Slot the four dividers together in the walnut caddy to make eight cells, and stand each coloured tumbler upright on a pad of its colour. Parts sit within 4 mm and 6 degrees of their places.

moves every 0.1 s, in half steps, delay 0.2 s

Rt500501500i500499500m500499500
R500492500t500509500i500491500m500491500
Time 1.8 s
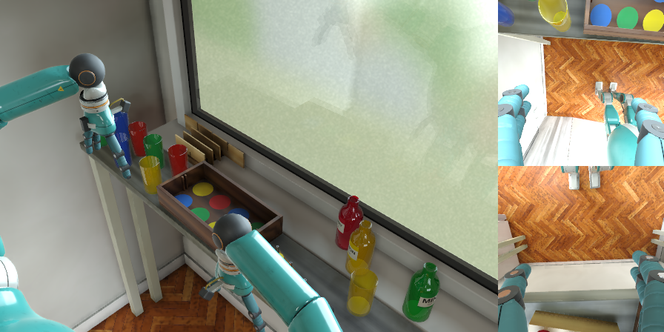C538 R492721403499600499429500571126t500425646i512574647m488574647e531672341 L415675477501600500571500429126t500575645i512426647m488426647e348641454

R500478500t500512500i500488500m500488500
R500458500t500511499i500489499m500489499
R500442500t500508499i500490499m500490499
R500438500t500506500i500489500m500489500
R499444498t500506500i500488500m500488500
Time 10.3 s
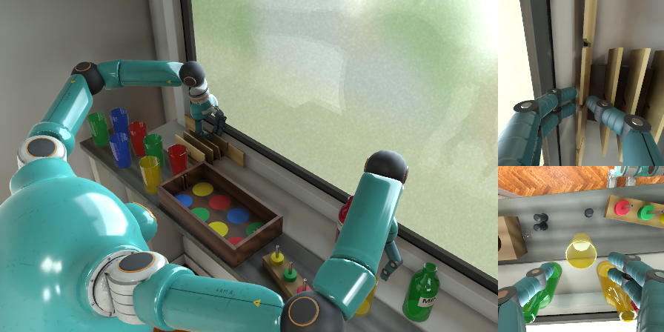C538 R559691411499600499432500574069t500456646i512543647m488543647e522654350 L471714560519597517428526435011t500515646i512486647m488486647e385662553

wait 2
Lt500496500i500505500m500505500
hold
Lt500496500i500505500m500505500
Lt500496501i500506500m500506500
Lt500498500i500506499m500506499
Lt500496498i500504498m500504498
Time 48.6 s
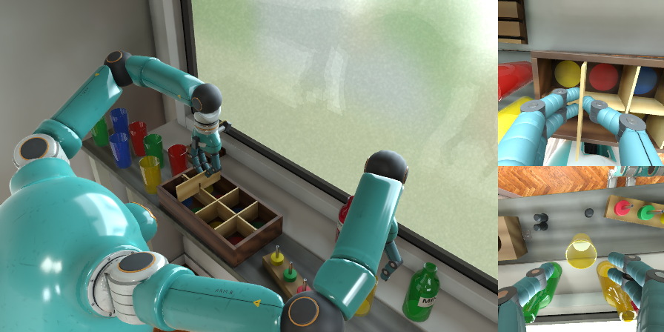C538 R559691410499600499432500574069t500456646i512543647m488543647e522654350 L470704501493600507569510428000t500508644i512493646m488493646e414648541

L500530500
L500530500
L499528498
L500524500
L500520500
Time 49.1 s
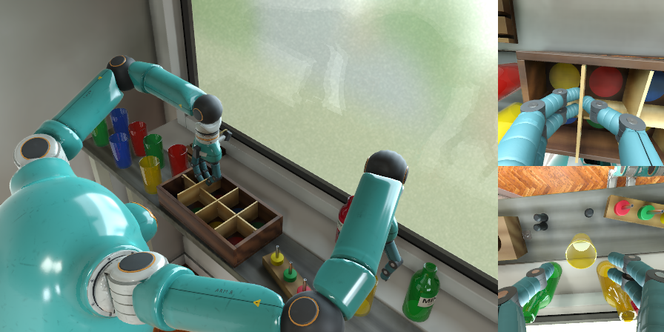C538 R559691411499600499432500574069t500456646i512543647m488543647e522654350 L470712501492600506569510428000t500508644i512493646m488493646e414652542

hold
hold
hold
R502518504 Lt500490496i500508497m500509497
R504538505 Lt500501500i500501500m500501500
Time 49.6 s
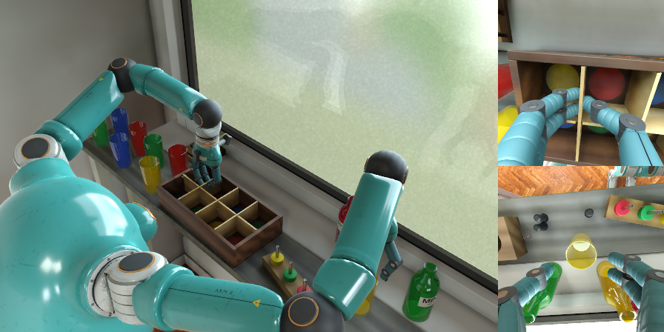C538 R559691410499600499432500574069t500456646i512543647m488543647e522654350 L470714501493600507569510428000t500508644i512493646m488493646e414653542

R504560505 Lt500502500i500499500m500499500
R504570503501498497500 Lt500503500i500498500m500497500
R501560502e497506490 L500500500t500503500i500496500m500496500
R500540500500500500500 L500490500t500508500i500491500m500491500
R500518500 L501468502t500516500i500483500m500484500
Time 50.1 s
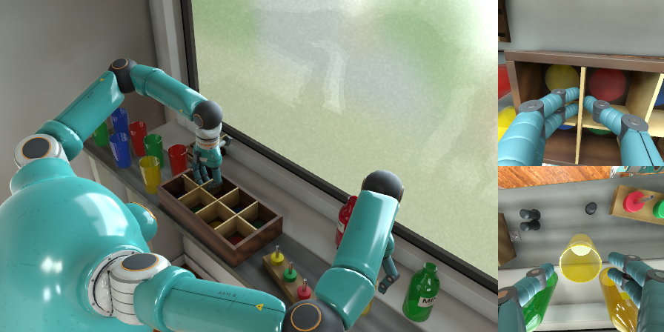C538 R560705411500600499432501573069t500456646i512543647m488543647e523657348 L470715501492600506569510428004t500511645i512491646m488490646e415654542

L497446504t500523500i500477500m500479500e488466494
L488436512t500525500i500474500m500474500
L475438526499500498500
L452456548t500509500
L430472571499500498500
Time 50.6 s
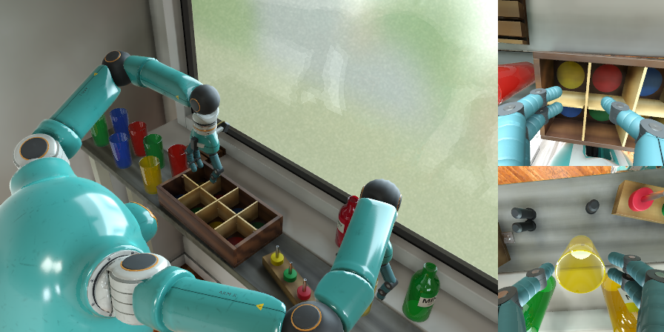C538 R560709411500600499432501573069t500456646i512543647m488543647e522657348 L468703502493600507569510428057t500538645i512464647m488465647e412648542

R498500501 L415486585496500497500
L407492593
L404494595497502499500e365504514
L405494594497502499500e368504501
L405496594499500498500e378506490
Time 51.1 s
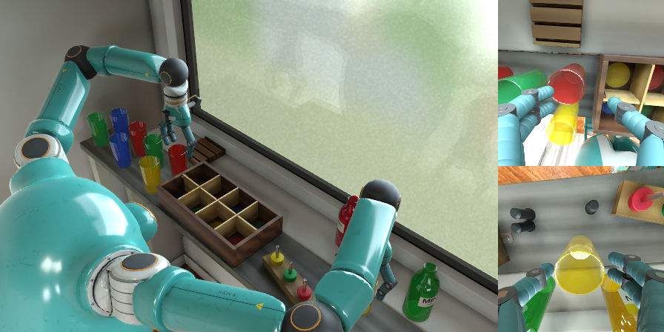C538 R559709411500600499432501573069t500456646i512543647m488543647e522657348 L447698524496600504569506428069t500543645i512458646m488457646e385648550

L404498595499500498500e381506479
L404500595497500499500
L406498596497500499500
L406498596499502498500
L406498596499502498500
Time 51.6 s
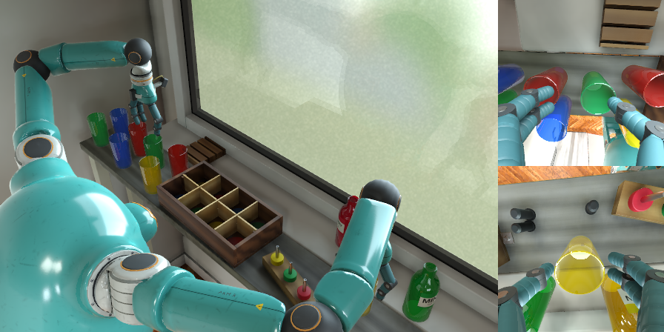C538 R559709411500600499432501573069t500456646i512543647m488543647e522657348 L422697550498600502569503427069t500543645i512458646m488457646e351649547

L407498593499500498500
L413498586499500498500
L434498565499502498500
L456500543
L479500521
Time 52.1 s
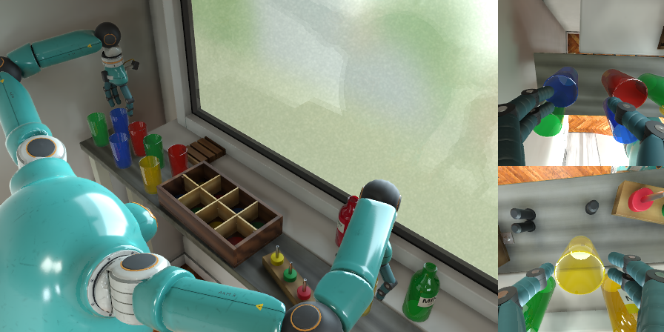C538 R559709411500600499432501573069t500456646i512543647m488543647e522657348 L397696575501600500568499427069t500543645i512458646m488457646e334650538

hold
hold
hold
L502524499
L502548499
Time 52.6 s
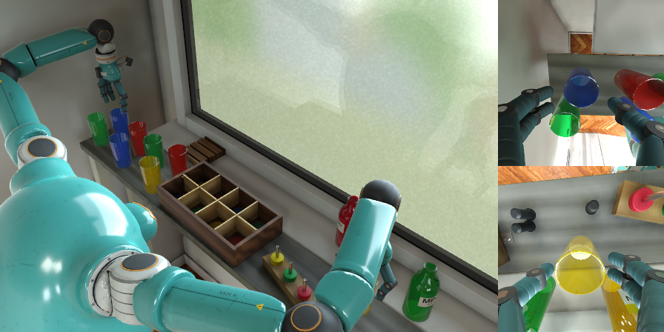C538 R560709411500600499432501573069t500456646i512543647m488543647e522657348 L393696579501600500568499427069t500543645i512458646m488457646e332650537

L500556500
L500548500
L500528500
hold
hold
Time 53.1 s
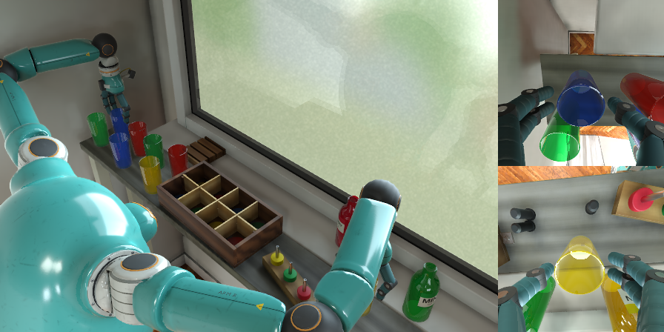C538 R560709411500600499432501573069t500456646i512543647m488543647e522657348 L394708579500600500568500426069t500543645i512458646m488457646e332650537

hold
Lt500495500i500505500m500505500
hold
Lt500495500i500505500m500505500
Lt500495500i500505500m500505500
Lt500495500i500505500m500505500
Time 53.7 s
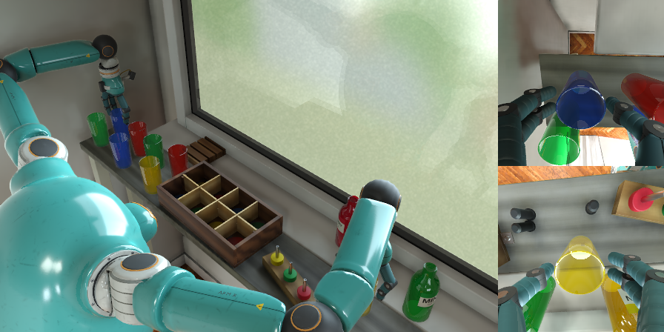C538 R560709411500600499432501573069t500456646i512543647m488543647e522657348 L394708579501600500568500427061t500539645i512461646m488461646e331650537

Lt500495500i500505500m500505500
Lt500495500i500505500m500505500
Lt500500501i500505500m500505500
Lt500499500i500501500m500501500
Lt500495499i500502500m500502500
Lt500491498i500504499m500504499
Lt500490498i500506499m500507499
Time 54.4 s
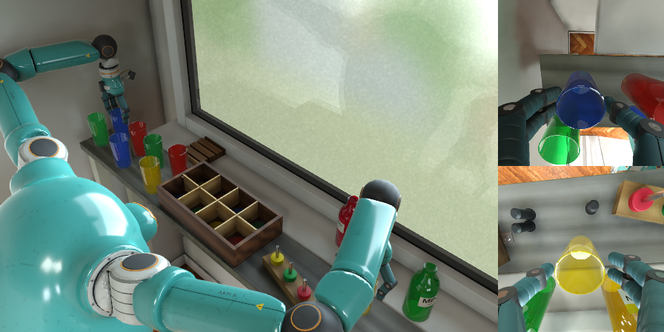C538 R560709411500600499432501573069t500456646i512543647m488543647e522657348 L393708579501600500568500427051t500535646i512468647m488467647e331650537

L500486500
L500460500i500507499m500508499
L502426499
L502394499
L507392492
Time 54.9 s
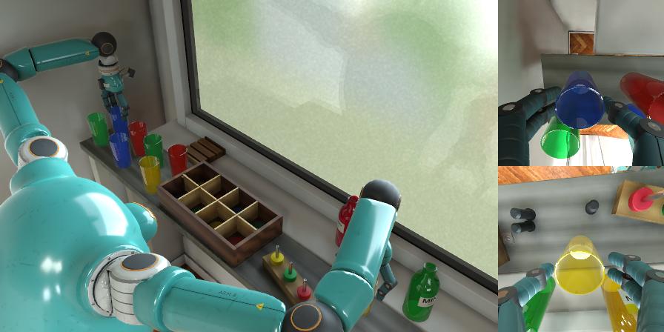C538 R560709411500600499432501573069t500456646i512543647m488543647e522657348 L393704579501600500568500427049t500533645i512468647m488467647e331650537

L516416483
L536446465
L561468442
L581482423e540490519
L592492414e551488522
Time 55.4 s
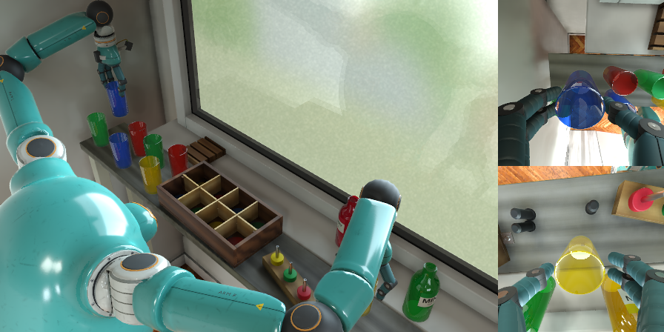C538 R560709411500600499432501573069t500456646i512543647m488543647e522657348 L397681575501600500568500427049t500533645i512468647m488467647e337649540

L598496409e560488524
L597502407
L597500407
L597500407
L597500407e600484514
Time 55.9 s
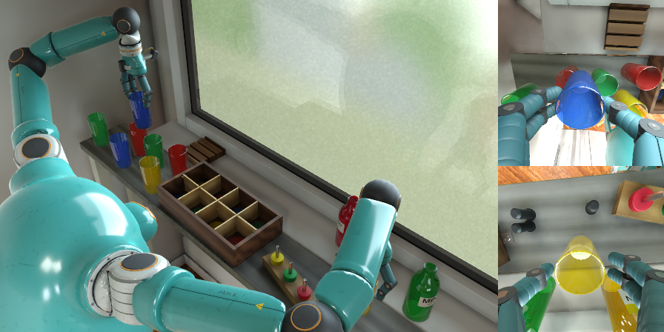C538 R560709411500600499432501573069t500456646i512543647m488543647e522657348 L422678551500600500568500426049t500533645i512468647m488467647e352646546

L597500407e606480504
L597500407e609480496
L598500409
L596506409
L595514408
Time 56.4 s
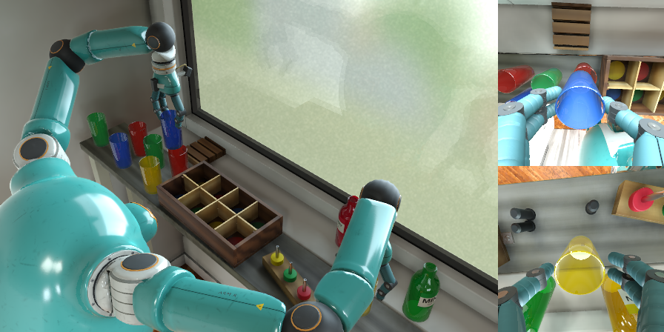C538 R560709411500600499432501573069t500456646i512543647m488543647e522657348 L448679525500600500568500427049t500533645i512468647m488467647e380642548

L595520408
L596522409e607494451
L594522410
L591520412
L577520425
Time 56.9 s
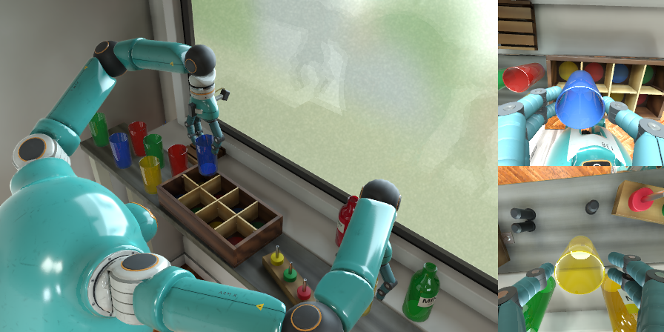C538 R560709411500600499432501573069t500456646i512543647m488543647e522657348 L474683500500600500568500427049t500533645i512468647m488467647e412640538

L555514447
L530508470
L511502490
L502500499
hold
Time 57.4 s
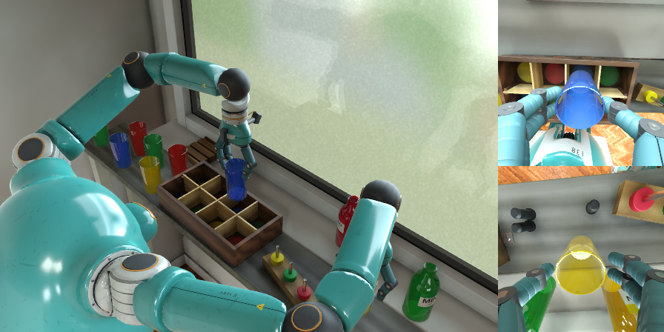C538 R560709411500600499432501573069t500456646i512543647m488543647e522657348 L492687482500600500568500427049t500533645i512468647m488467647e431641524

hold
hold
hold
L499498503
hold
hold
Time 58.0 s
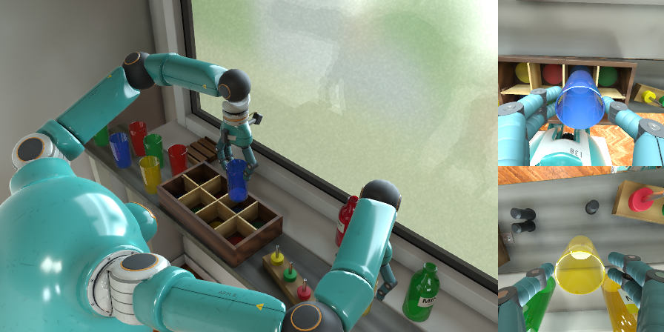C538 R560709411500600499432501573069t500456646i512543647m488543647e522657348 L492688482501600500568500427049t500533645i512468647m488467647e431641524

hold
L499514498500498500500
L500532496499498503500
L501552497
L500562500
L498560501
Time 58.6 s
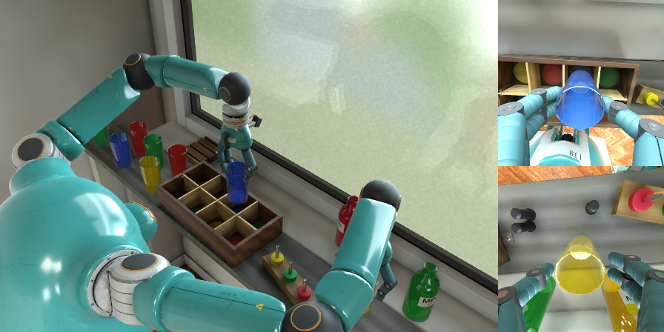C538 R560709411500600499432501573069t500456646i512543647m488543647e522657348 L492691482500600499569500427049t500533645i512468647m488467647e431643525

L499546498
L500530500
L500518500
L500508500
hold
